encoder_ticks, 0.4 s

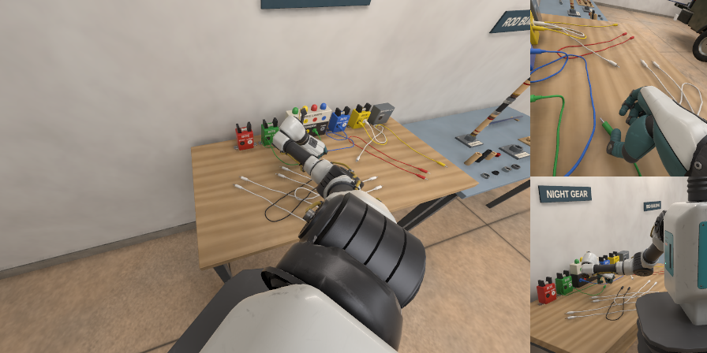R joints 11 51 66 13 -104 150, 270 -725 33, 11 -37 -92, -96 -28 0, 14, tips 17 26 106, 18 68 107, 7 44 74, -10 40 66, -22 39 60. Torso joints 378. Base. Head -51 49. Camera 48 -67 627, 40 -51 -76, -78 -62 1
2171,2633,2797,2191,869,3752,14,17,26,106,18,68,107,7,44,74,-10,40,66,-22,39,60,378,0,0,2048,1463,2601

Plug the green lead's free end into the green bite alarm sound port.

2280,2567,2601,2083,975,3718,14,17,26,106,18,67,108,7,44,74,-10,40,65,-21,39,60,378,0,0,2048,1463,2601
